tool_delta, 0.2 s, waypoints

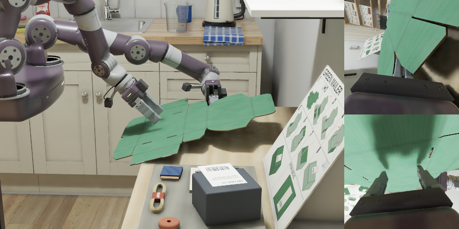R -52 536 1707, 71 70 -6, 7 1 100, 80. L 138 547 1769, 5 31 -95, 2 95 31, 0. Base. Camera 1380, 0 30 95, 100 1 0

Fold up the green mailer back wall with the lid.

R484500530500487500500 L500500500499500500500 B500501500
